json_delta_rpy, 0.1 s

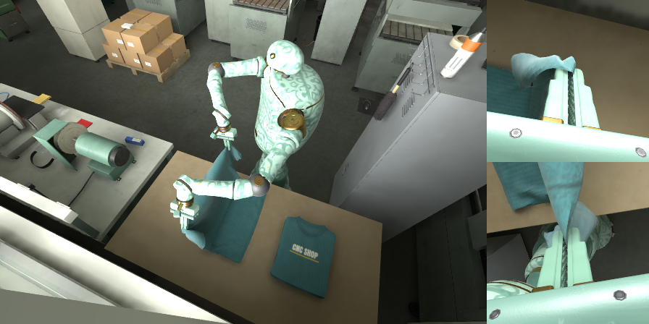R 321 118 312, -11 22 -97, 85 -49 -21, 3. L 554 539 311, 17 47 -87, 88 -47 -9, 3. Base. Camera 366 915 1283, -9 -58 -81, -99 13 2

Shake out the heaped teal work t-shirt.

{"right": {"grip": 0.03}, "left": {"grip": 0.00}, "base": {"forward": 10.4, "left": -5.7, "turn_left": 0.1}}
